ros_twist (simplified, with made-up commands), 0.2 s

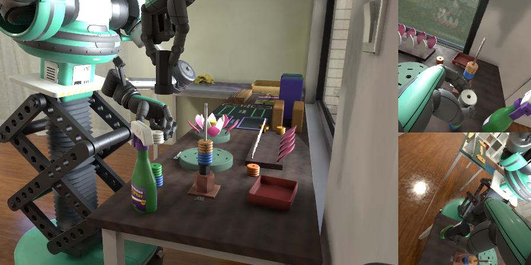R 522 -323 339, -1 -1 -100, -100 5 1, 10, tips 16 29 125, 15 63 125, 6 45 63, -10 43 56, -22 42 51. L 396 -137 138, 47 -64 -60, -80 -59 1, 30, tips 15 -22 124, 24 -67 126, 6 -68 125, -10 -42 56, -22 -41 51. Base. Camera 800 -821 370, -38 88 -28, 92 40 2

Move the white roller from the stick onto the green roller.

right_twist: {linear: {x: 0.000, y: 0.000, z: 0.000}, angular: {x: 0.00, y: 0.00, z: 0.00}}
right_gripper: {position: 0.000}
right_thumb: {thumb_x: 0.000, thumb_y: 0.000, thumb_z: 0.000}
right_index: {index_x: 0.000, index_y: 0.000, index_z: 0.000}
right_middle: {middle_x: 0.000, middle_y: 0.000, middle_z: 0.000}
right_ring: {ring_x: 0.000, ring_y: 0.000, ring_z: 0.000}
right_little: {little_x: 0.000, little_y: 0.000, little_z: 0.000}
left_twist: {linear: {x: -0.029, y: -0.005, z: -0.146}, angular: {x: -0.03, y: -0.01, z: 0.23}}
left_gripper: {position: 0.015}
left_thumb: {thumb_x: 0.000, thumb_y: 0.000, thumb_z: 0.000}
left_index: {index_x: 0.000, index_y: 0.000, index_z: 0.000}
left_middle: {middle_x: 0.000, middle_y: 0.000, middle_z: 0.000}
left_ring: {ring_x: 0.000, ring_y: 0.000, ring_z: 0.000}
left_little: {little_x: 0.000, little_y: 0.000, little_z: 0.000}
cmd_vel: {linear: {x: 0.000, y: 0.000}, angular: {z: 0.00}}
